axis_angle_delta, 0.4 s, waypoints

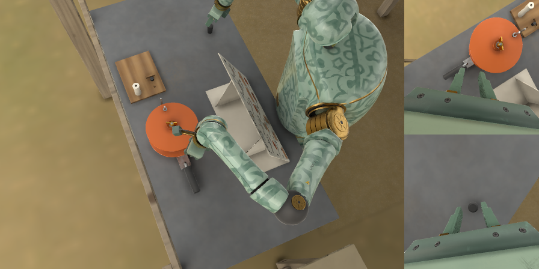R 446 -363 86, 32 -13 -94, -41 -91 -1, 43. L 508 283 222, 32 -12 -94, -34 -94 0, 32. Base. Camera 478 647 1276, -1 -36 -93, -100 -3 2

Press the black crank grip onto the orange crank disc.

right position: 0.0 0.0 -0.5; rotation: -0.68 0.46 0.57 0.2
left position: 0.0 0.0 0.0
base: 0.0 0.0 0.0
